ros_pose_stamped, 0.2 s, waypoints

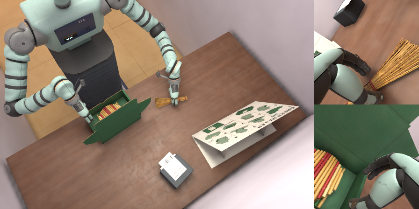R 438 -153 927, 0 14 -99, 100 -5 -1, 50, tips 13 8 104, 18 71 105, 4 70 105. L 552 264 807, 0 0 -100, -93 38 0, 42, tips 13 -12 105, 17 -66 105, 4 -68 105. Base. Camera 926 -135 2051, -29 23 -93, 56 83 3
right_pose: {position: {x: 0.4381, y: -0.1534, z: 0.9275}, orientation: {x: -0.723, y: -0.687, z: -0.049, w: 0.051}}
right_gripper: {position: 0.0499}
right_thumb: {thumb_x: 0.0127, thumb_y: 0.0079, thumb_z: 0.1041}
right_index: {index_x: 0.0179, index_y: 0.0707, index_z: 0.1052}
right_middle: {middle_x: 0.0037, middle_y: 0.0701, middle_z: 0.1050}
left_pose: {position: {x: 0.5521, y: 0.2640, z: 0.8066}, orientation: {x: 0.557, y: -0.830, z: 0.002, w: 0.000}}
left_gripper: {position: 0.0423}
left_thumb: {thumb_x: 0.0130, thumb_y: -0.0124, thumb_z: 0.1046}
left_index: {index_x: 0.0173, index_y: -0.0665, index_z: 0.1053}
left_middle: {middle_x: 0.0035, middle_y: -0.0682, middle_z: 0.1051}
base: {forward: 0.0000, left: 0.0000, turn_left: 0.000}

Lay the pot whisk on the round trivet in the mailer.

right_pose: {position: {x: 0.4382, y: -0.1535, z: 0.9274}, orientation: {x: -0.723, y: -0.687, z: -0.049, w: 0.051}}
right_gripper: {position: 0.0503}
right_thumb: {thumb_x: 0.0127, thumb_y: 0.0076, thumb_z: 0.1041}
right_index: {index_x: 0.0179, index_y: 0.0702, index_z: 0.1052}
right_middle: {middle_x: 0.0037, middle_y: 0.0702, middle_z: 0.1050}
left_pose: {position: {x: 0.5523, y: 0.2636, z: 0.7909}, orientation: {x: 0.557, y: -0.831, z: 0.002, w: 0.001}}
left_gripper: {position: 0.0363}
left_thumb: {thumb_x: 0.0130, thumb_y: -0.0174, thumb_z: 0.1046}
left_index: {index_x: 0.0173, index_y: -0.0625, index_z: 0.1053}
left_middle: {middle_x: 0.0035, middle_y: -0.0652, middle_z: 0.1051}
base: {forward: -0.0002, left: 0.0001, turn_left: 0.000}
